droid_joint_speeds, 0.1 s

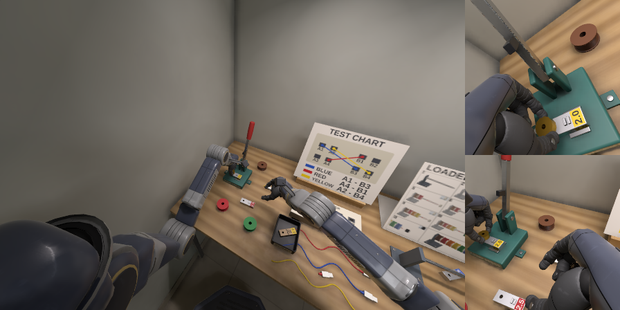R joints 45 47 -90 107 26 -56 81, 491 -1 130, 5 60 -80, 100 -9 0, 23, tips 15 20 124, 15 74 126, 6 43 74, -10 41 66, -22 39 59. L joints 9 33 -16 76 8 -72 2, 614 175 62, -1 0 -100, -100 9 1, 9, tips 19 -30 124, 15 -65 125, 7 -43 69, -10 -40 61, -21 -40 55. Torso joints 598. Base. Camera 113 24 665, 70 21 -68, 29 -96 0

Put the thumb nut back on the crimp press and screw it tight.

[-0.01, 0.00, 0.01, -0.01, 0.00, 0.00, 0.00, 0.76, 0.000, 0.000, 0.000, 0.000, 0.000, 0.000, 0.000, 0.000, 0.000, 0.000, 0.000, 0.000, 0.000, 0.000, 0.000, 0.34, 0.44, -0.04, -0.67, 1.52, -0.30, -2.38, 1.00, 0.000, 0.000, 0.000, 0.000, 0.000, 0.000, 0.000, 0.000, 0.000, 0.000, 0.000, -0.009, 0.000, 0.000, 0.000, 0.000, -0.001, -0.003, -0.01]
